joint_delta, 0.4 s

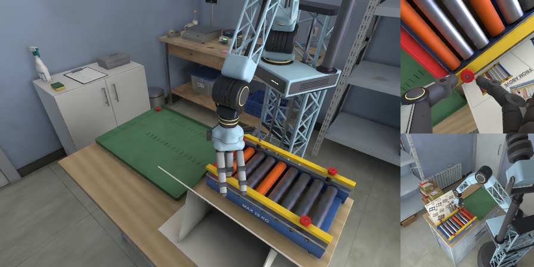R joints -46 40 -7 105 10 33 -43, 571 435 144, 3 5 -100, 25 97 5, 33, tips 0 -29 176, 30 125 157, 0 27 178, -30 125 157. Torso joints 626. Base. Camera 860 931 715, -30 -74 -60, -93 38 0

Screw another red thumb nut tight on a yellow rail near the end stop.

R607514633482372522117500t500500500i500500500m500500500r500500500 B500500500
